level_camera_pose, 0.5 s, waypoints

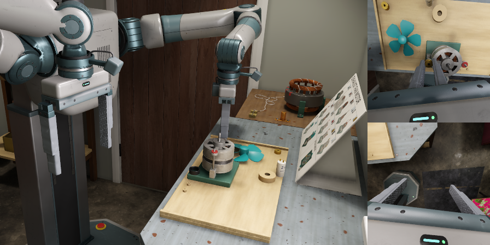R -192 372 702, 0 100 0, -54 0 -84, 128. L 147 504 1124, 1 100 0, -11 0 -99, 22. Base. Camera 635, 1 39 92, 100 -4 0
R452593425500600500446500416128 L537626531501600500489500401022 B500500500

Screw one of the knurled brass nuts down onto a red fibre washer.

L536626531500600500402500483000
